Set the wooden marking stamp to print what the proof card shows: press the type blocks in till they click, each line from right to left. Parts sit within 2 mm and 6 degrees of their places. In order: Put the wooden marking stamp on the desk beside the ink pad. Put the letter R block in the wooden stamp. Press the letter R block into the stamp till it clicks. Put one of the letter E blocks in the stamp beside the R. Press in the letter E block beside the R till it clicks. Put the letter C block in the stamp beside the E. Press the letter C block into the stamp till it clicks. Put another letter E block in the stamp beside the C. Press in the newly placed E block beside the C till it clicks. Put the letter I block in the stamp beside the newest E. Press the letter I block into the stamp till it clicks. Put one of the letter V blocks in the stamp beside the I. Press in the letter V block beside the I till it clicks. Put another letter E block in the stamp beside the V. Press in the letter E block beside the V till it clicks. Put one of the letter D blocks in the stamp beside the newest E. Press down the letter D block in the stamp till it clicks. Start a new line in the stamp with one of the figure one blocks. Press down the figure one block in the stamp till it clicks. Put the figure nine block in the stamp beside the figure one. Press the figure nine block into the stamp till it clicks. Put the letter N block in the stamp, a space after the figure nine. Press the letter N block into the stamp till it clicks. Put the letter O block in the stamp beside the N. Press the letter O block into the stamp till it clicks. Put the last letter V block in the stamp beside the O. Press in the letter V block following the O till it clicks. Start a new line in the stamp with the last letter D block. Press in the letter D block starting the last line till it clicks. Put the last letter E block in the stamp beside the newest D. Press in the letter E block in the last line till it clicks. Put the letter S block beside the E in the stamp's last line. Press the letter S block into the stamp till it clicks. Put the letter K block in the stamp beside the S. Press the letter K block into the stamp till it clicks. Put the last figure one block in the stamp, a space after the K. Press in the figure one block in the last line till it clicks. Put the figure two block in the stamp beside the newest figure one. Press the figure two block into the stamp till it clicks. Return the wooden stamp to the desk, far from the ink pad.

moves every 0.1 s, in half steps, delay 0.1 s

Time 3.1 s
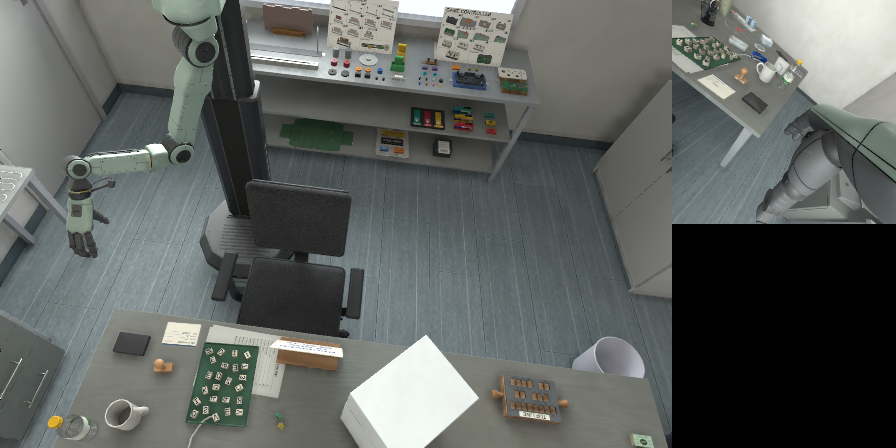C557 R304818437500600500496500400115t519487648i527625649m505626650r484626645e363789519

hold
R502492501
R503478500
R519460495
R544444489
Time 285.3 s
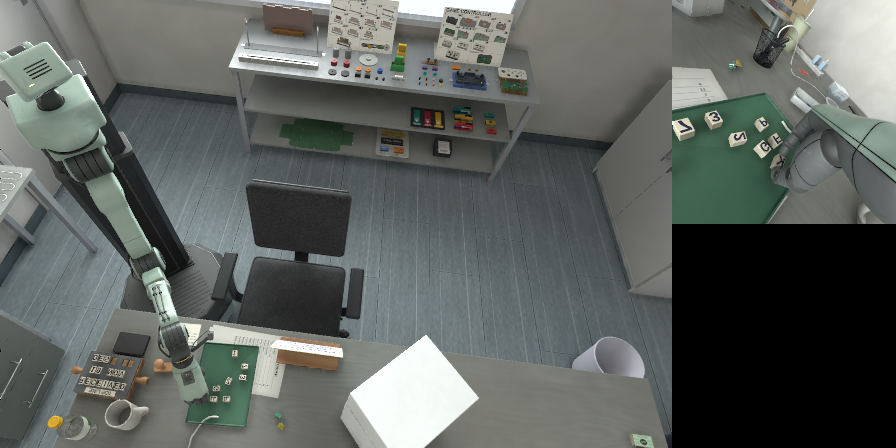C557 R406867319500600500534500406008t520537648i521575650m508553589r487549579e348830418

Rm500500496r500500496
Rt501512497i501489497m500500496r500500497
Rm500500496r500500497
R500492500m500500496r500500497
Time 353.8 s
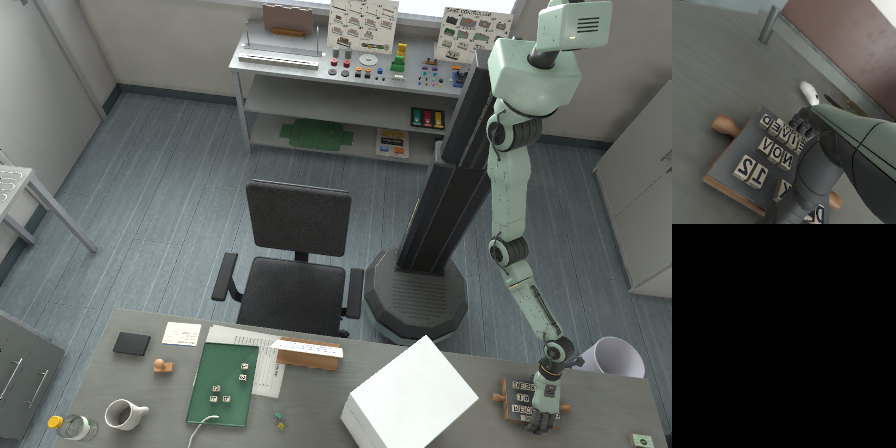C557 R689868313498600503487503401115t520471638i528642638m505642639r484642635e656785417

R499466502498500499500
R499448502
R496428505
R492416509498500499500
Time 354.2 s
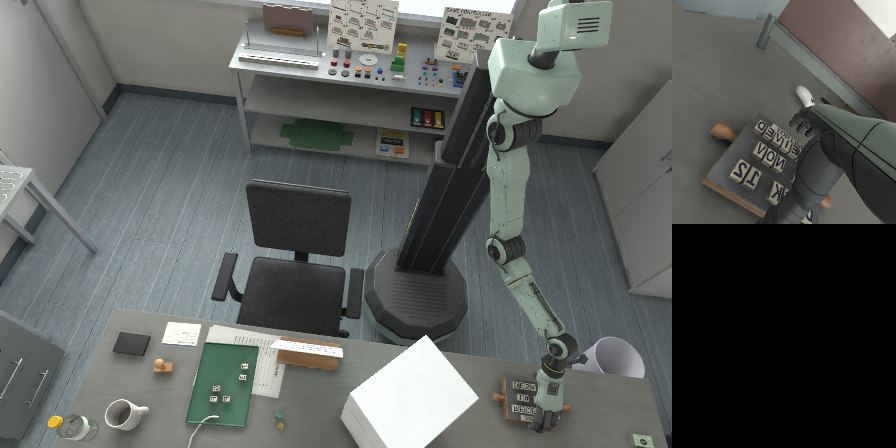C557 R689858313499600502487502401115t520471638i528642638m505642639r484642635e654787421

R485412519
R477414525499500502500
R472428529500500500500
R472446532500500500500
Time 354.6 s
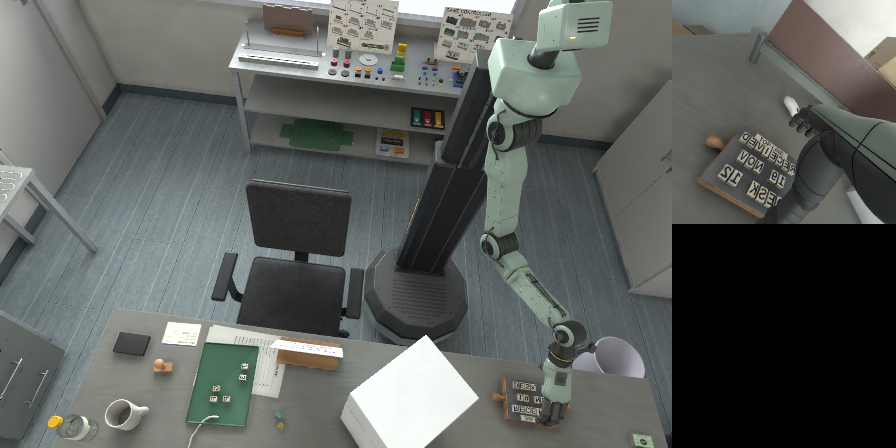C557 R686841317499600500487500401115t520471638i528642638m505642639r484642635e651790426

R473460530500500500500
R478472524
R485482516
R490490510
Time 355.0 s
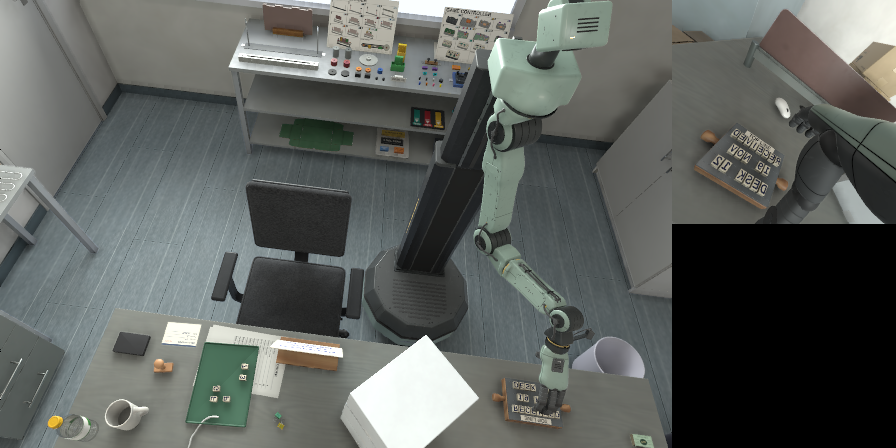C557 R680832323500600500487500401115t520471638i528642638m505642639r484642635e648792432

hold
R499500502
hold
hold
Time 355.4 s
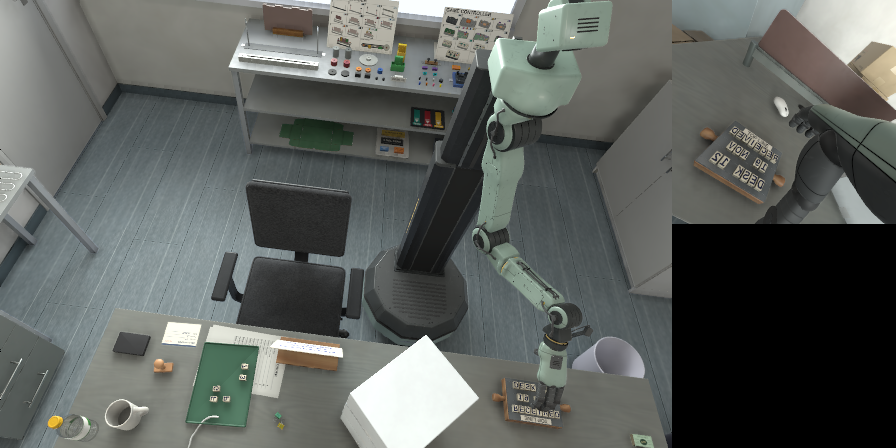C557 R679831324500600500487500401115t520471638i528642638m505642639r484642635e647793433

hold
hold
hold
hold
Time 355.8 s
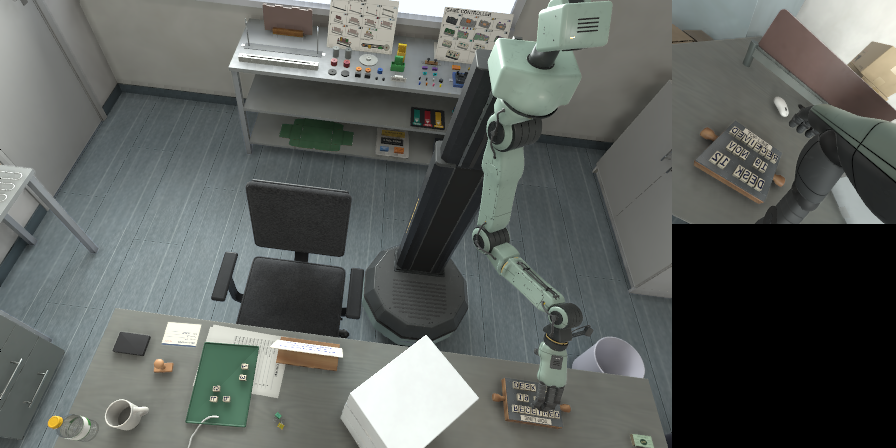C557 R679831324500600500487500401115t520471638i528642638m505642639r484642635e647793432

hold
hold
hold
hold
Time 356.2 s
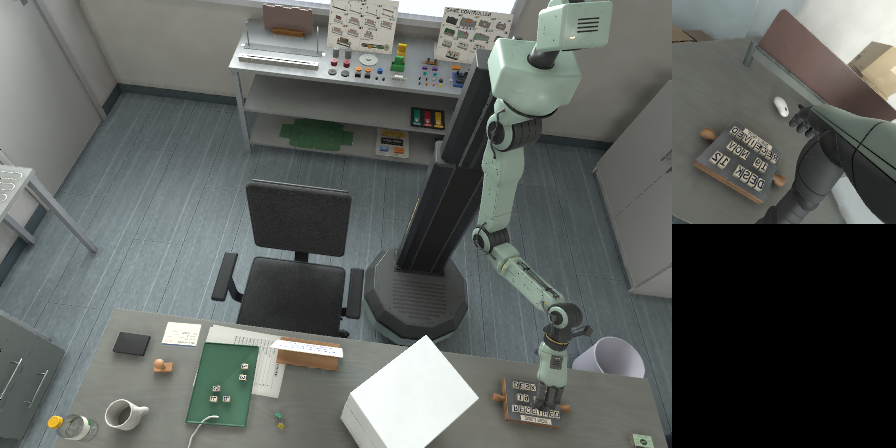C557 R679831324500600500487500401115t520471638i528642638m505642639r484642635e647793432

done
